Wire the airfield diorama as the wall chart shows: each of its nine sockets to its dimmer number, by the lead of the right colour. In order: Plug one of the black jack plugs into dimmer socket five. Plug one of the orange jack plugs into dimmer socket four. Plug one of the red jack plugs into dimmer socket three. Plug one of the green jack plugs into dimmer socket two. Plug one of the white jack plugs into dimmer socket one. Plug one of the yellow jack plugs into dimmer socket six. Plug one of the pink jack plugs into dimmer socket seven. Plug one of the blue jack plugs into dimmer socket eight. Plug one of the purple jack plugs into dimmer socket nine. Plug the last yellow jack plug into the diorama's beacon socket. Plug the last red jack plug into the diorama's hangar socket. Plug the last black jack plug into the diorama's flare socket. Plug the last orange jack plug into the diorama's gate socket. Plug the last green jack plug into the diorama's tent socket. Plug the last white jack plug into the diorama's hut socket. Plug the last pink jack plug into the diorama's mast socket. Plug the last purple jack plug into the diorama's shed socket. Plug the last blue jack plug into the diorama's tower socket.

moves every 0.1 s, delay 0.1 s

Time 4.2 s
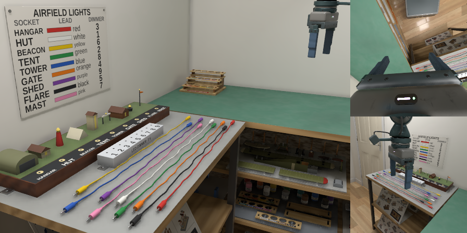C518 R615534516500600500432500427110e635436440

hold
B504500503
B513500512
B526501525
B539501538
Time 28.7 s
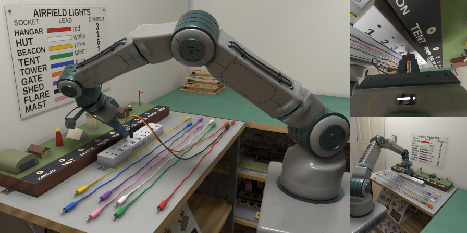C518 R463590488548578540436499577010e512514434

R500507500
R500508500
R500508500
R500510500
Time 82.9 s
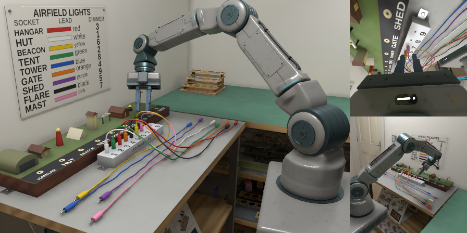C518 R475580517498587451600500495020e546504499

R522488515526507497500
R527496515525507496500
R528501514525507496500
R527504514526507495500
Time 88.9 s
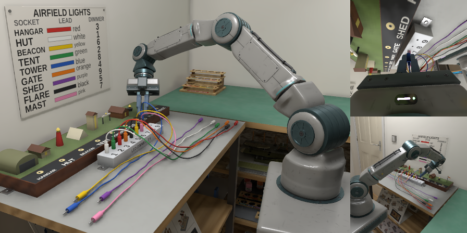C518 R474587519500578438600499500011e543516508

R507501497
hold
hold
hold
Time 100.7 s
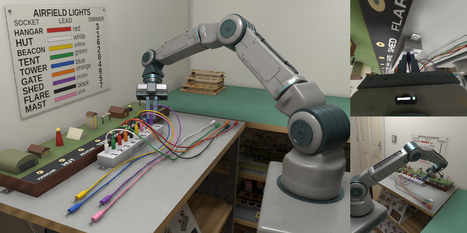C518 R481592525500578438600500500010e547517512

R500511499
R500500500
hold
hold
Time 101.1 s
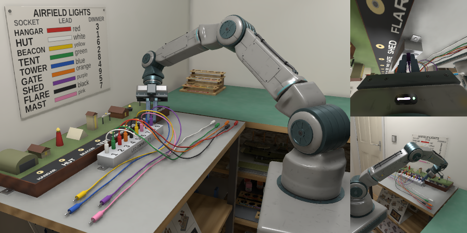C518 R481593525500578438600500500010e547518512

hold
hold
hold
R500500500500500500510
hold
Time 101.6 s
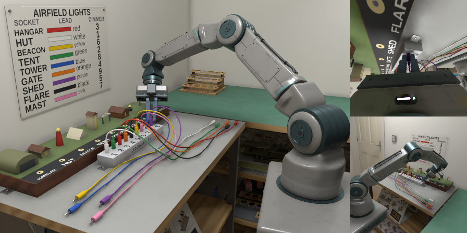C518 R481593525500579438600500500010e547517512

hold
hold
R500494502
R499479507
R498464507
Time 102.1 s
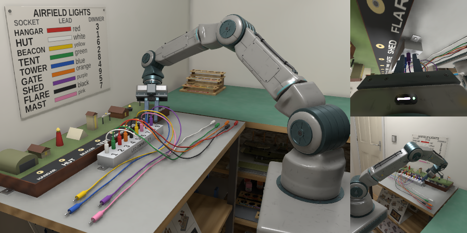C518 R481592525500579438600500500020e547517512

R495455499500501499500
R492456487500506495500
R491466475499518487500
R491478467497529480500
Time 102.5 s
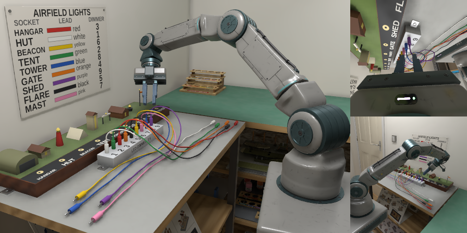C518 R479575525500579439600497496020e547513508

R491486463496533477500
R490489461496533477500
R490491460495533476500
R490493460495533476500
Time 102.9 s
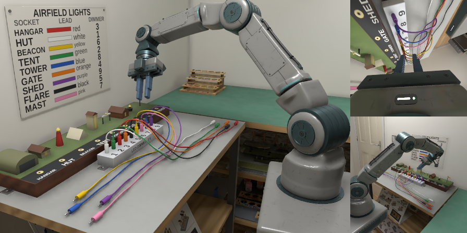C518 R475568510496577436583467455020e547503498

R490496460494533476500
R490498459494533476500
R489499460493532475500
R488500459493531475500
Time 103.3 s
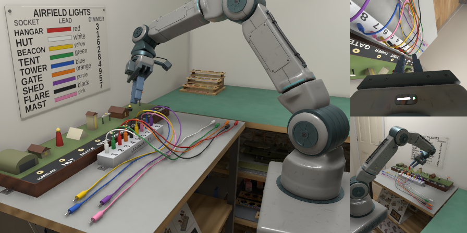C518 R470566493490574433538441429020e547496488

R488500460492531475500
R488500459492531475500
R488500460491531474500
R487500460491531474500
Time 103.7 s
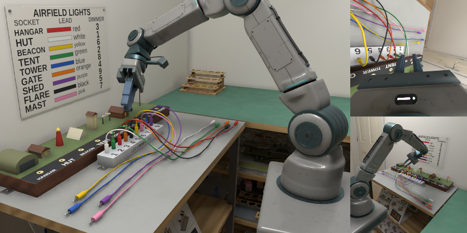C518 R465566476485571431481430432020e546492479

R487502460490530474500
R487504460490530474500
R487508462490530474500
R488513464489529474500
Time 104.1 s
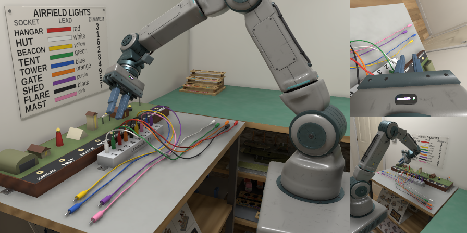C518 R460567459481568429431439461020e545489471

R488519467488529474500
R489524470488529473500
R490527473488528473500
R491530475488525476500
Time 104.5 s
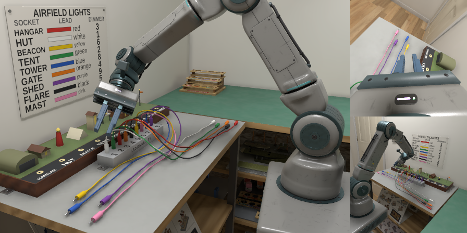C518 R455575445475564427405469505020e541490467

R491533476491519482500
R492533477494512489500
R494530479498506495500
R495523484
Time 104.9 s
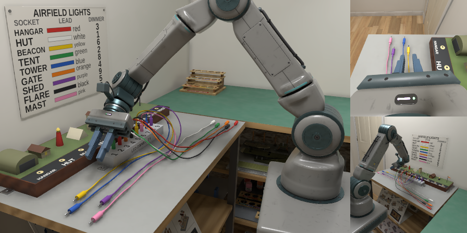C518 R451588434472561426406498534020e533495465

R498512492
hold
R500499501
hold
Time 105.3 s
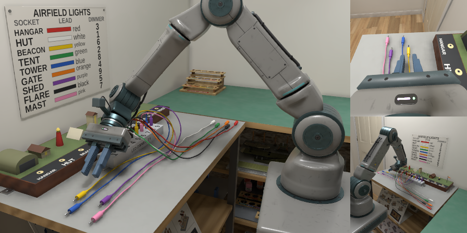C518 R450594430471562427407499536020e530498465

hold
hold
R497503490500502500500
R494507481500504500500
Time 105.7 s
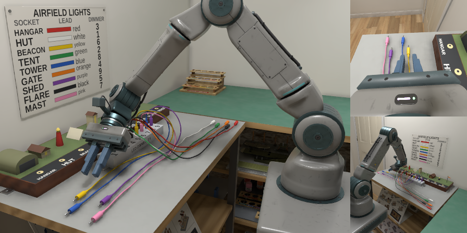C518 R449594430471562427407499536020e530498465

R493512478500504499500
R494513483500503500500
R496513489500502500500
R498512493
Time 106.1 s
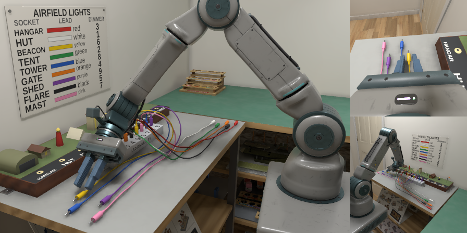C518 R447599422468562428409500541020e527499463

R498509496
R499506499
hold
hold
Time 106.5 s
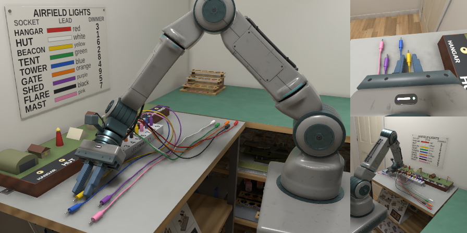C518 R446602420467562428409500541020e525501463

hold
R501501500500500500480
hold
hold
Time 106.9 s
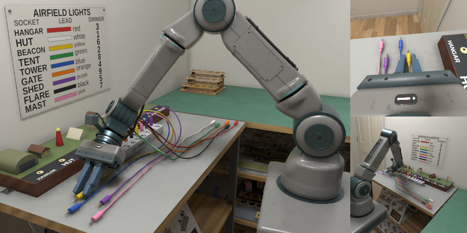C518 R446602420467562428409500541011e525501463

hold
R500499501
R500487506503500498500
R499473512507499497500
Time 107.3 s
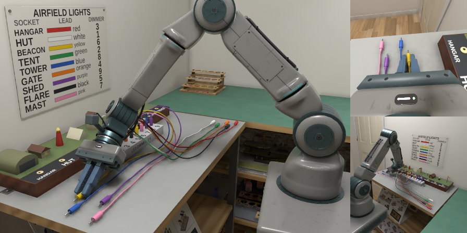C518 R446602421467562429409500542010e525501463

R497466516513496494500
R492468519519495492500
R487472522523495491500
R484474524524495491500
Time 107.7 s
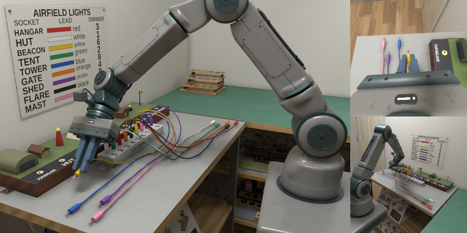C518 R444588428477578442407500537010e530495455

R481478526524495491500
R480481526524495492500
R480483525524495492500
R479483524525495493500
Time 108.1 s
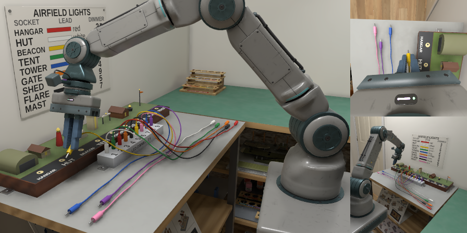C518 R436579439490595471405500530010e526497446

R479484524525494493500
R480484524525494494500
R483486526525494494500
R486488527525495495500
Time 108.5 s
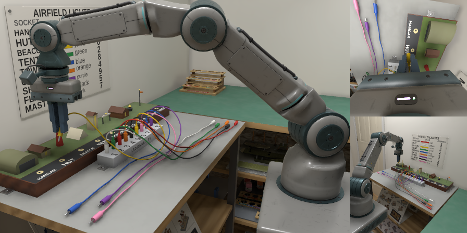C518 R428572449500600505403499522010e516507439

R492492528525495495500
R499495529525495495500
R506500528525494496500
R511506527524494497500
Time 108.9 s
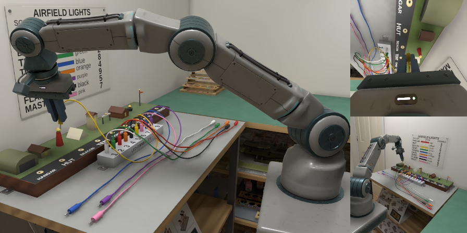C518 R426568460506592540401500515010e510517433

R513516524519495498500
R512526521513497498500
R508534513507499499500
R506534503
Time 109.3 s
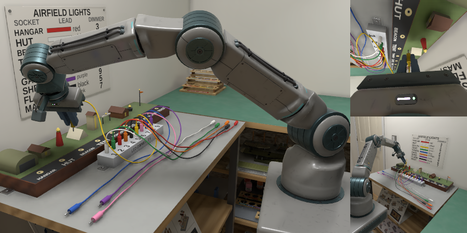C518 R430576470506579561400500509010e513514425

R508526497
R511516495
R508507496
hold
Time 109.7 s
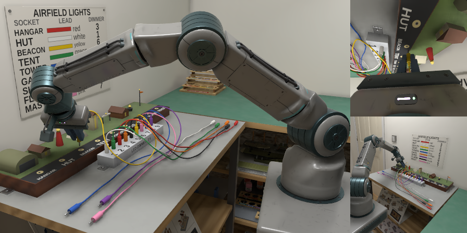C518 R434586469505578562400499509010e514515422

hold
hold
hold
R501502500
R501504500501500499500
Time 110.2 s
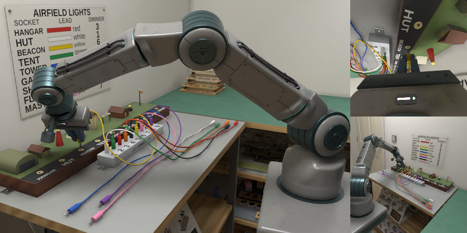C518 R434586469505578562400499509010e514514422

R500505500
R499506500
R500506500
R501506500
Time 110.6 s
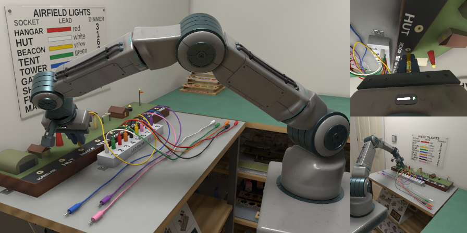C518 R434588469506578563400500509010e513515421

R500506500
R501507501
R501508501
R501509501
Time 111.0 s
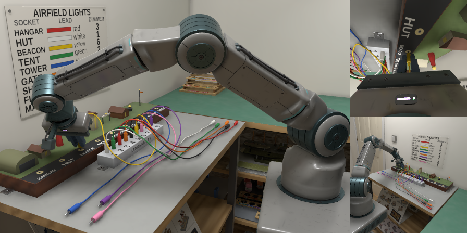C518 R434590468505578563400500509010e513516421

R501509501
R501511501
R501513501
R501512501
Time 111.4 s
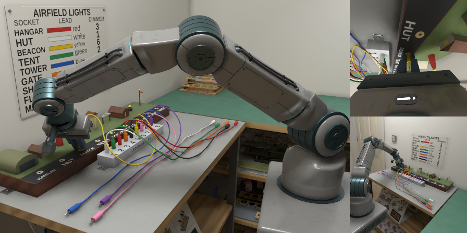C518 R434592468505577563400499509010e513517421

R501513501
R499501500500500500500
R500500501499500499500
R500500501
